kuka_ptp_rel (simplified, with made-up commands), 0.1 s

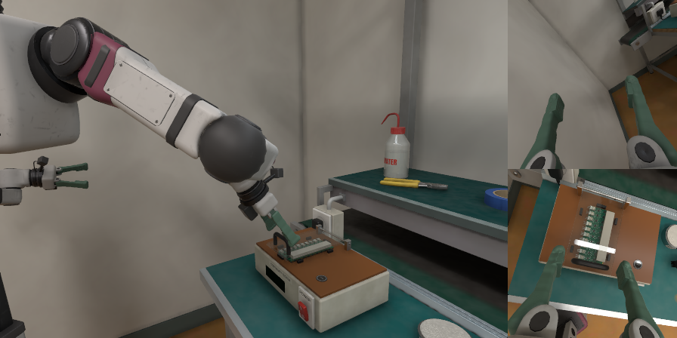R joints -20 60 115 -153 70 68, 309 -450 155, 38 -37 -85, -71 -70 -1, 85. L joints -1 34 68 -48 57 -133, 466 305 233, 72 -69 -11, -67 -63 -40, 100. Torso joints 850. Camera -342 -609 458, 93 31 -22, 31 -95 -5

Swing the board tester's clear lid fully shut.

R: PTP_REL {A1 -0.32, A2 5.05, A3 3.17, A4 2.94, A5 1.05, A6 4.14}
R: GRIP(99.0)
